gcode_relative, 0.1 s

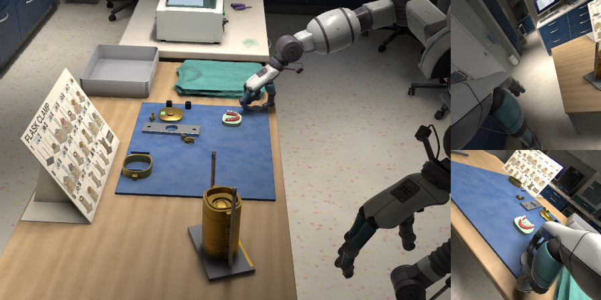R 602 -587 17, 1 0 -100, 95 30 1, 21, tips 24 29 134, 25 86 135, 9 54 80. L 476 491 322, 1 0 -100, -92 -39 -1, 119, tips 22 14 152, 30 -130 154, 6 -130 154. Base. Camera 792 1243 1019, -4 -84 -54, -100 2 4

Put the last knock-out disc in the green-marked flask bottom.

T1 G91 G1 X1.8 Y12.5 Z14.7 A0.0 B0.0 C0.0 S5.4
